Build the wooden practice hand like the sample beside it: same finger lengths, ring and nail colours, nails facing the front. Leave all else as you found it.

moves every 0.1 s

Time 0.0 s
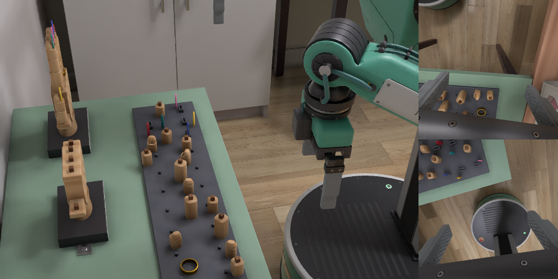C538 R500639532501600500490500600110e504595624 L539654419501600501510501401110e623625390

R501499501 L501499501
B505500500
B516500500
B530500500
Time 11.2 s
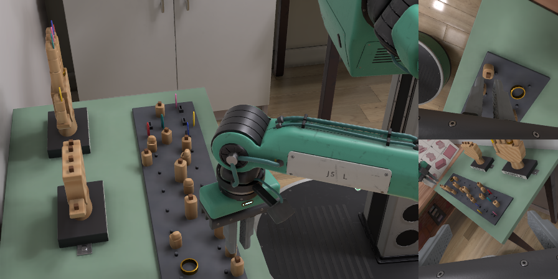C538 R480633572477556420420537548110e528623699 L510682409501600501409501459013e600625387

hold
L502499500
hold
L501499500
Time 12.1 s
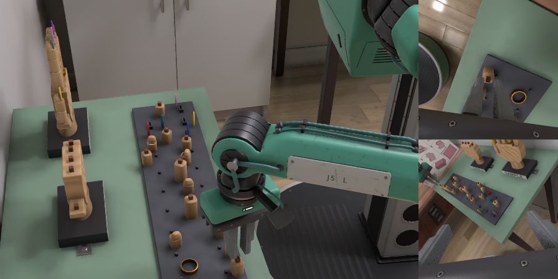C538 R480633572477556420420537548110e528623699 L510685409501600500409501458013e600625387

L501511501
L501509501
L501506500
L501502500
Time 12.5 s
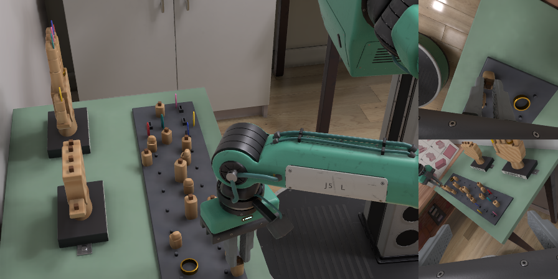C538 R480633572477556420420537548110e528623699 L510690409501600500409501458013e600625387

hold
L501499501500500500487
hold
hold
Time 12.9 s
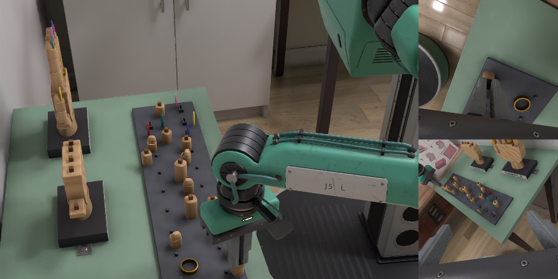C538 R480633572477556420420537548110e528623699 L510690409501600500409501458006e600625387

hold
L501498500
L501492500
L501484501
L500474501
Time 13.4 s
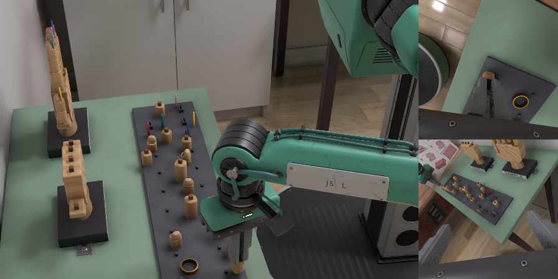C538 R480633572477556420420537548110e528623699 L510687409501600500409501458006e600625387

L496466502
L483464507500502500500
L469467512500503500500
Re498500500 L458471515500505500500e453455501
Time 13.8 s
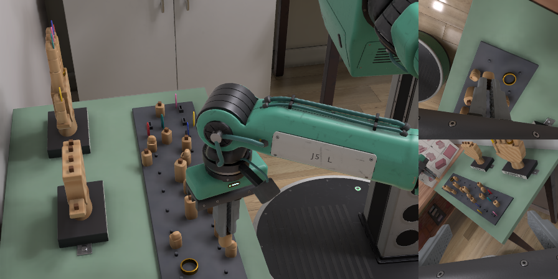C538 R481633572477556420420536548110e528623699 L503672411501600500408501460006e592620386

L454475516500506500500e450447506
L450476515500507501500e446448512
L450481516500508500500e446459516
L449484516500508500500
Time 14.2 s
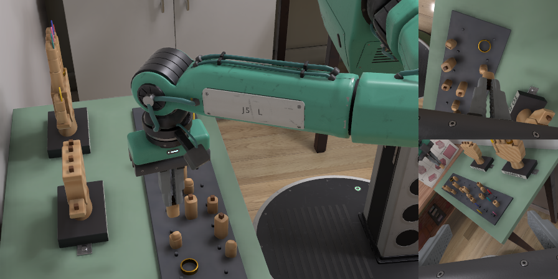C538 R480633572477556420420537548110e528624699 L481663417501600500405501470006e569599391

L449486515500507501500
L448489514500506501500
L449491512500505501500e450478529
L453494509500503501500e454484529
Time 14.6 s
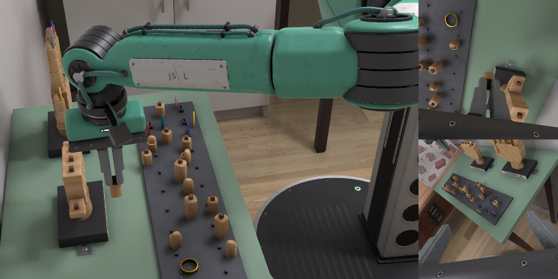C538 R480633572477556420420537548110e528623699 L459658422501600500402501478006e547588401

L459497506
L472501502
L484501499
L494500499
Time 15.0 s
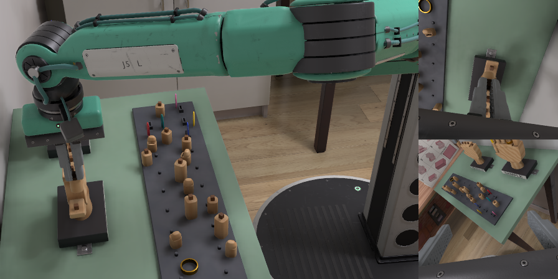C538 R480633572477556420420537548110e528624699 L445658423501600499402500479006e535586409

hold
hold
hold
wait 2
L501499499
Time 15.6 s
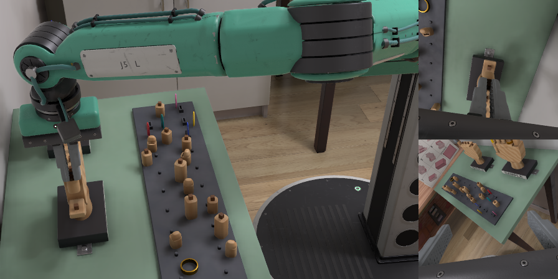C538 R480633572477556420420537548110e528624699 L444658423500600499402500479006e535587409

L501499498
hold
hold
hold
L501506500500501500500
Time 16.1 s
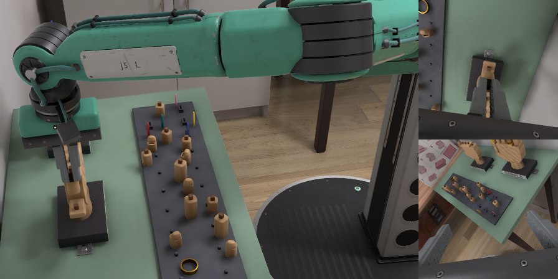C538 R480633572477556420420537548110e528624699 L444658423500600499402500479006e535587409

L501512499
L501515499501500500500
L501514500
L501511500
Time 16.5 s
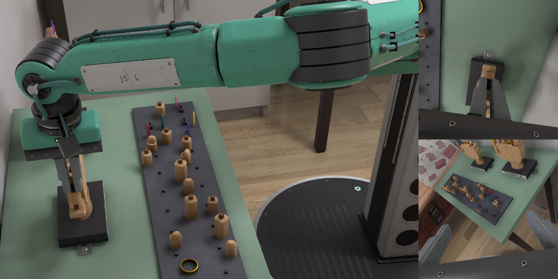C538 R480633572477556420420537548110e528624699 L444664423500600500402501480006e534589408

L501508500
L501507501
L501509501e496500503
L502512500e494498505
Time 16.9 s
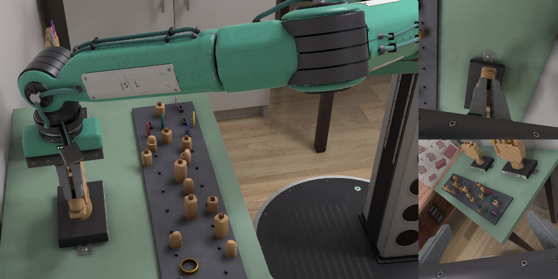C538 R481633572477556420420537548110e528623699 L444667423500600500402500480006e534590409

L502514500e493499505
L502516500
L502519500
hold
